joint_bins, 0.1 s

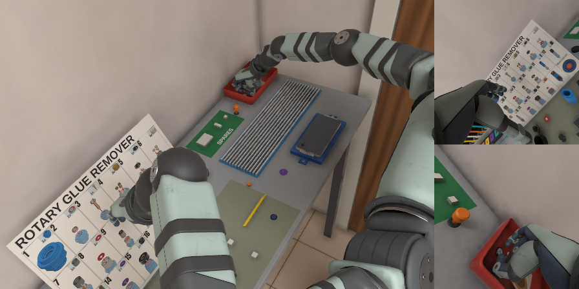R joints 82 33 60 32 26 -15 -69, 683 -404 12, 1 0 -100, 100 -2 1, 10, tips 15 23 91, 15 54 92, 5 37 55, -8 35 49. L joints 147 62 57 121 73 -1 -34, 468 293 287, 0 0 -100, -100 0 0, 81, tips 13 10 103, 18 -89 104, 3 -89 105, -11 -90 102. Torso joints 782. Base. Camera 90 513 879, 45 -54 -71, -83 -54 -11

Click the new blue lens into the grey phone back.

135 131 127 135 132 130 128 44 128 128 128 128 128 128 128 128 129 128 128 129 128 128 128 128 128 128 128 255 128 128 128 128 128 128 128 128 128 128 128 128 128 128 128 128
